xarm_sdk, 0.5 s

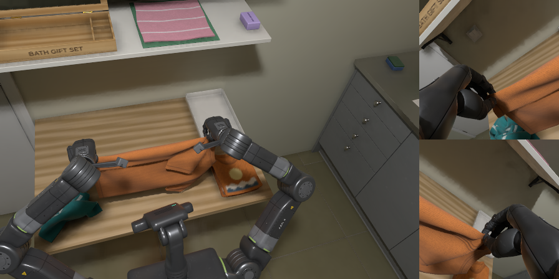R 489 -204 367, 30 0 -95, 95 0 30, 0, tips 17 48 121, 23 59 125, 4 55 124, -12 53 122, -27 55 109. L 487 181 367, 30 0 -96, -96 -1 -30, 0, tips 17 -44 122, 22 -58 125, 4 -54 124, -12 -52 122, -28 -54 109. Base. Camera -181 93 1244, 58 -26 -77, -30 -95 9
right.set_servo_cartesian([488.6, -203.8, 367.4, 162.4, 0.1, 89.9])
right.set_gripper_position(0)
right.move_thumb(16.7, 47.8, 120.8)
right.move_index(23.0, 58.7, 125.5)
right.move_middle(3.9, 55.5, 124.1)
right.move_ring(-12.1, 53.0, 121.6)
right.move_little(-27.3, 54.8, 109.4)
left.set_servo_cartesian([487.2, 181.2, 367.2, -162.8, 0.0, -89.7])
left.set_gripper_position(0)
left.move_thumb(16.9, -43.8, 121.9)
left.move_index(21.9, -57.7, 125.1)
left.move_middle(4.4, -53.9, 123.6)
left.move_ring(-12.1, -52.3, 121.6)
left.move_little(-28.1, -54.2, 109.4)
base.move(0.0, 0.0, 0.0)

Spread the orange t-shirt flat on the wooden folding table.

right.set_servo_cartesian([524.9, -204.3, 346.5, 163.6, 0.0, 90.0])
right.move_thumb(19.1, 67.5, 110.2)
right.move_index(20.1, 42.1, 118.7)
right.move_middle(4.4, 51.1, 121.5)
right.move_ring(-12.1, 53.8, 121.6)
right.move_little(-27.2, 54.8, 109.4)
left.set_servo_cartesian([523.6, 181.2, 346.0, -163.4, 0.3, -89.7])
left.move_thumb(18.7, -66.2, 110.5)
left.move_index(19.9, -41.6, 118.3)
left.move_middle(4.4, -49.7, 121.5)
left.move_ring(-12.1, -52.9, 121.6)
left.move_little(-28.0, -54.8, 109.4)
base.move(0.2, 0.1, 0.0)
